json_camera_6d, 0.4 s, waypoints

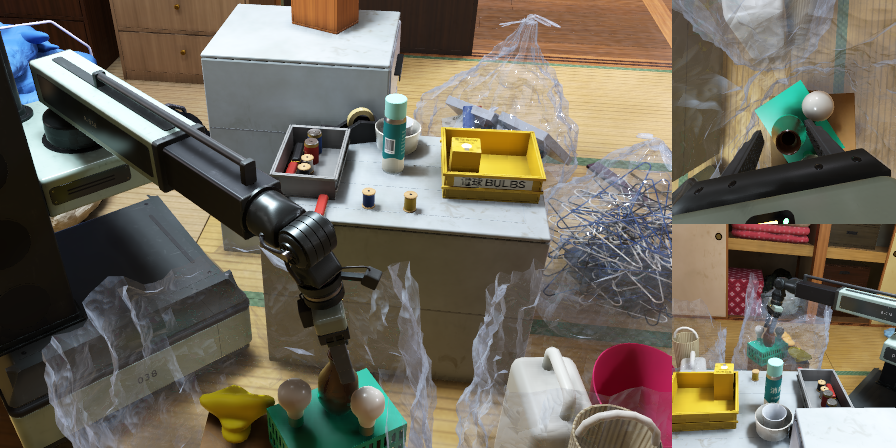R 12 220 1167, 21 77 60, 13 59 -80, 70. Camera 1343, 0 -81 -59
{"arm": {"position": [0.012, 0.220, 1.167], "rotation": [0.970, -0.243, -0.021, 0.130, 0.590, -0.797], "gripper": 0.070}}

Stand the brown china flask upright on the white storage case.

{"arm": {"position": [0.014, 0.223, 1.163], "rotation": [0.970, -0.243, -0.012, 0.138, 0.589, -0.796], "gripper": 0.067}}
